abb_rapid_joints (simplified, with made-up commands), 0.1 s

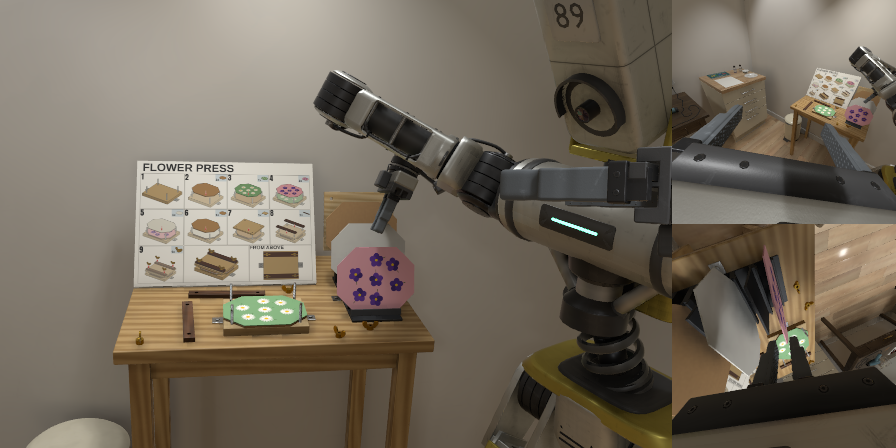R joints 124 44 76 119 77 98 40, 58 -524 190, 47 8 -88, 33 91 26, 17. L joints 55 44 4 108 -68 86 -26, 410 202 473, 32 -93 -20, -94 -29 -20, 110. Torso joints 399. Base. Camera 787 512 576, -49 -82 -29, -86 50 5
T_ROB_R: MoveAbsJ [123.8,44.0,76.2,119.2,77.5,98.0,39.8], v10, fine, tool0;
T_ROB_R: g_MoveTo 17.0;
T_ROB_L: MoveAbsJ [55.4,44.1,3.8,108.0,-68.5,85.6,-25.8], v10, fine, tool0;
T_ROB_L: g_MoveTo 110.0;
Set_torso [399.4];
Set_base [0.0,0.0,0.0];

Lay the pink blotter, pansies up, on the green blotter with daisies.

T_ROB_R: MoveAbsJ [123.6,44.2,77.5,119.7,78.0,96.9,39.2], v60, fine, tool0;
Set_base [0.2,-0.1,0.0];
